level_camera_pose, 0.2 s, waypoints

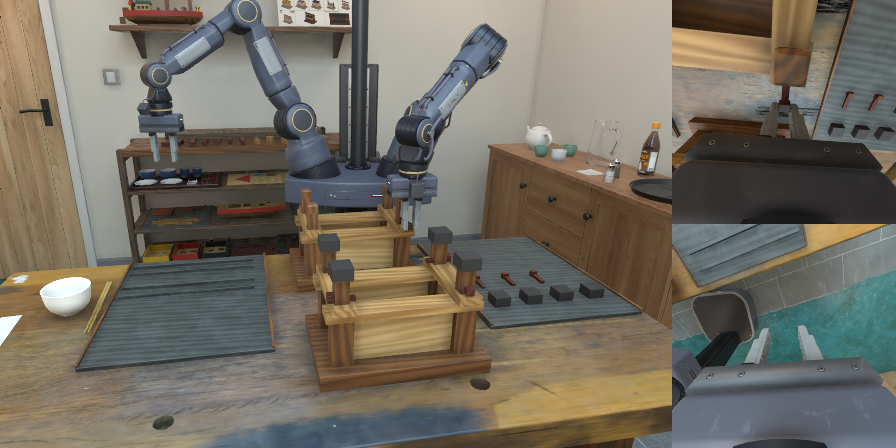R -486 281 1357, 0 100 0, -100 0 4, 40. L 179 392 1100, 0 100 -1, 98 0 18, 15. Base. Camera 562, 0 34 94, 100 0 0
R379570589500600500400500504040 L545598525500600499598500518015 B500500500

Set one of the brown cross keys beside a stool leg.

L544598527500600499598500518000
